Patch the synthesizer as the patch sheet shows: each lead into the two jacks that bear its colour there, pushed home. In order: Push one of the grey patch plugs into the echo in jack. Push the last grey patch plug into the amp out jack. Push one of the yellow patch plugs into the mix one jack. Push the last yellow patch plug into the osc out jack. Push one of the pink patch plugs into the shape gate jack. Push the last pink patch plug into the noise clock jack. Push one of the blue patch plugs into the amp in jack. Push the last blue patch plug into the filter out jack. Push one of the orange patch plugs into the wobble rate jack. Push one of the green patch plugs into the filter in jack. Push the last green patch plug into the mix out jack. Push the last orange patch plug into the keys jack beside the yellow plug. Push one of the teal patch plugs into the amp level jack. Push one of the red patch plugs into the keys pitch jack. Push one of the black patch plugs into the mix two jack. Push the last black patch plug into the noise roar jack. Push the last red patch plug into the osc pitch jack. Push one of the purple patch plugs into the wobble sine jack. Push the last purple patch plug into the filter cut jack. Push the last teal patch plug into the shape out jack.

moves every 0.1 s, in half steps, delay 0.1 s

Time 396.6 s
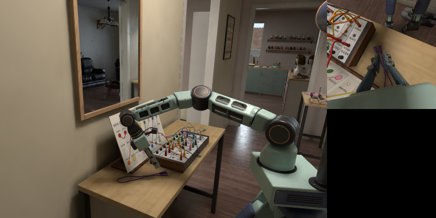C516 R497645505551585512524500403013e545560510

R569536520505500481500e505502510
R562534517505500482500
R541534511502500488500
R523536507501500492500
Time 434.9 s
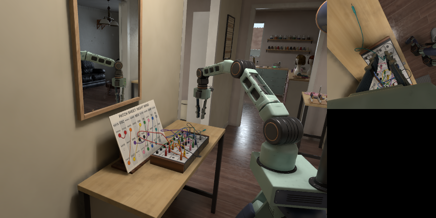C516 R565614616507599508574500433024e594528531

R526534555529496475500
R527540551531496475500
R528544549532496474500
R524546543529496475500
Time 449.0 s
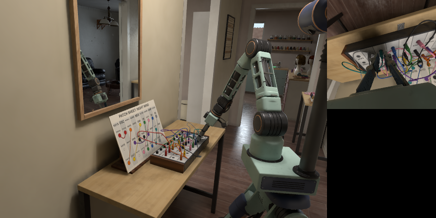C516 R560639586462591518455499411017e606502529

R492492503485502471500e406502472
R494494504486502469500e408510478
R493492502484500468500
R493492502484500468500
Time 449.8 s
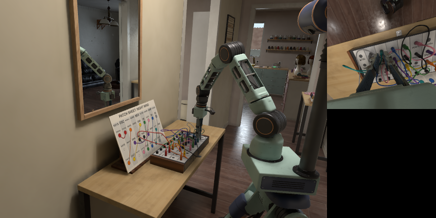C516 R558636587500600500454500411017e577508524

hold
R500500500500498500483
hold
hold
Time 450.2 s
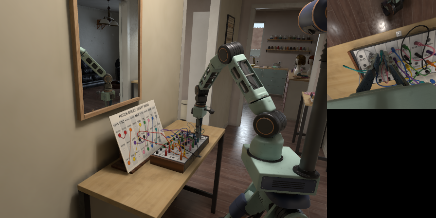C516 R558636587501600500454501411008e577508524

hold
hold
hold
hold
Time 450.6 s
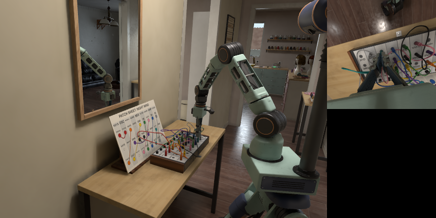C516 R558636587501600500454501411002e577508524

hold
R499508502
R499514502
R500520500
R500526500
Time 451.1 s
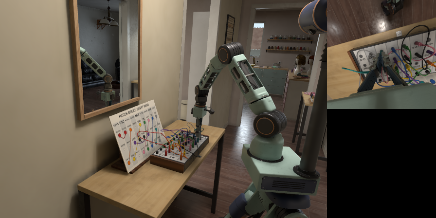C516 R558637587500600501454501411003e577509524

R500530500
R500534500
hold
hold
R500516500
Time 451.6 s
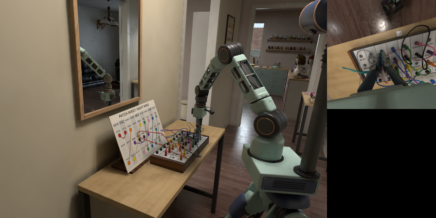C516 R558637587500600501454501411003e577509524

R499500502499500497511
R499498502
hold
hold
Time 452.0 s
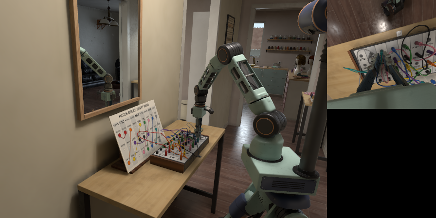C516 R558636588501600500455501411017e576509524

hold
R503500497
hold
R501500496
R501500498
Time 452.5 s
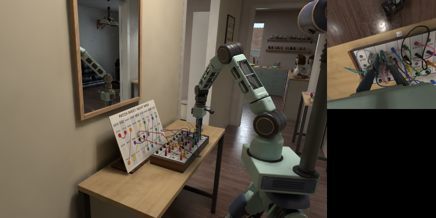C516 R559636587501600500454501411017e577508523

hold
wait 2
R500502500500500500483
hold
R500502500
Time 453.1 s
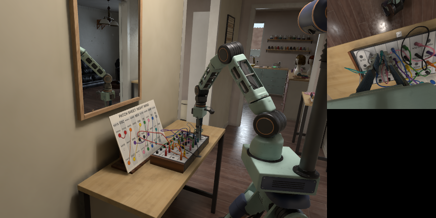C516 R559636587501600501454501411015e577508523

hold
hold
hold
hold
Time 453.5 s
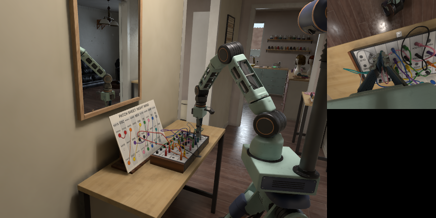C516 R559636587501600500454501411003e577508523

hold
R499508502
R499514502
R499520502
R500526500
R500530500
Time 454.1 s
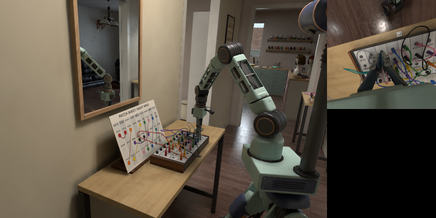C516 R559637587501600501454501411003e576509524

R500534500
hold
hold
R499516502
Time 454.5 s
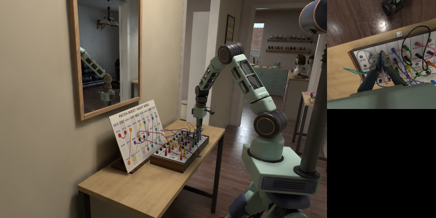C516 R559637587501600501454501411003e576509524

R497504501
R499500497
R498498495
hold
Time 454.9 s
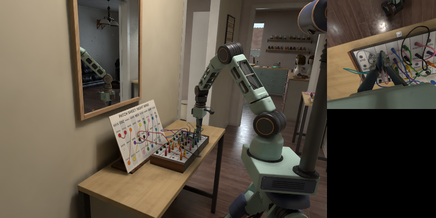C516 R559637587501600501454501411002e577508523

R499500497
R500506500
R500512500
R499518502
R500524500
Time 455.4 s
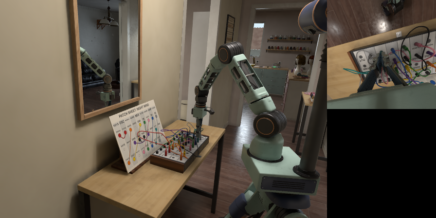C516 R559637587501600501454501411002e577508524

R500528500
R500532500
hold
hold
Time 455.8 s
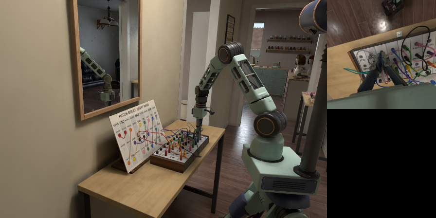C516 R559637587501600501454502411002e577509524

R500516500
R500502500499500497513
R500498500
R499498502500500500500
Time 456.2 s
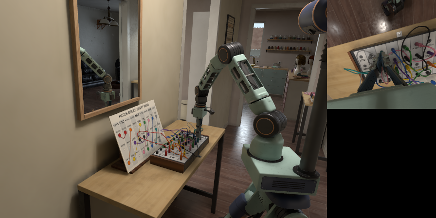C516 R559637587502600501455502411010e576509523

R501498503
R502500501
R508498497502500505500
R518494492505500510500
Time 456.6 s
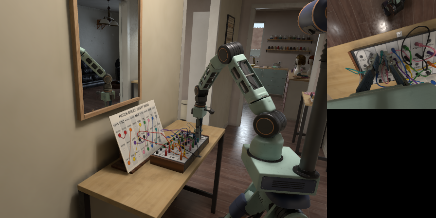C516 R559637587501600501455502411019e578508523

R532488484508500518500
R539484481512498526540
R546482481514498531540
R546482486514500531540
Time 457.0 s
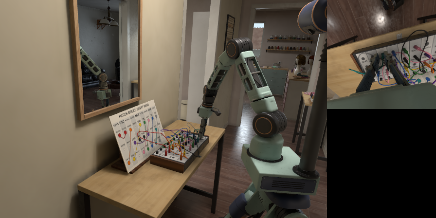C516 R566634584486599508455501411026e593499519

R543482493514500531540
R541482499516500532540
R540482501516500532540
R538482502516498532527
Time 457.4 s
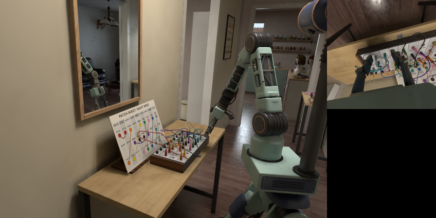C516 R575630582463591519454500411080e611496517

R535482503516498532500e551502500
R533482502515500529500e538504506
R525486501513500522500
R518492503509500514500
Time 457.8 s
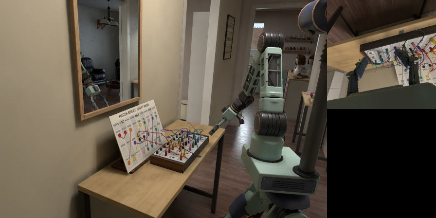C516 R582625583444578529454500411100e621496517

hold
R502500501
hold
hold
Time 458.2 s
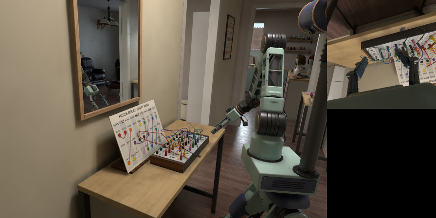C516 R584625583441574531454501411100e622496518

hold
hold
hold
hold
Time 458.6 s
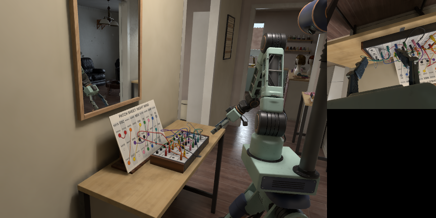C516 R584625583441574531454501411099e622496518

hold
hold
hold
hold
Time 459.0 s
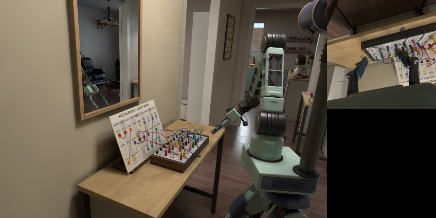C516 R584625583441574531454501411099e622496518

done
